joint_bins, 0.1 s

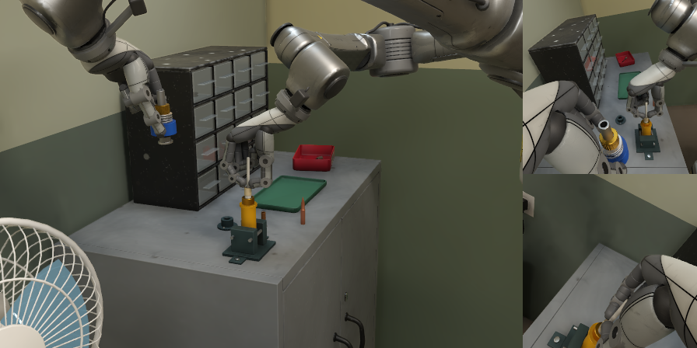R joints 77 20 -65 98 -137 79 -98, 554 171 1019, -1 21 -98, 97 22 4, 0, tips 18 39 120, 20 58 121, 7 49 67, -11 47 61. L joints 103 84 -102 94 151 -64 -37, 576 343 1164, -33 -22 -92, -54 84 0, 19, tips 15 -26 134, 16 -74 135, 7 -49 68, -11 -47 60. Torso joints 780. Base. Camera -66 1000 1364, 55 -78 -30, -82 -57 -2

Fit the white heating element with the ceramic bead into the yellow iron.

130 129 131 129 131 131 127 5 127 125 129 128 131 128 128 128 128 128 128 129 128 128 128 128 128 128 128 10 128 128 128 128 128 128 128 128 128 128 128 128 127 128 128 128
